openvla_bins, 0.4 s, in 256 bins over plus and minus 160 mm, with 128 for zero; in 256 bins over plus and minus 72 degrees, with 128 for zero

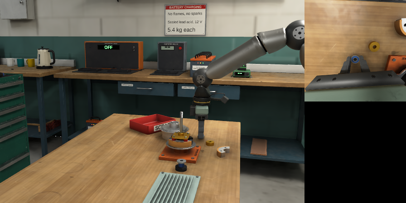R 193 129 1257, 0 98 20, -14 20 -97, 26. Camera 406, 0 -98 -21

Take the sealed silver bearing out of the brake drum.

128 131 129 128 128 128 91
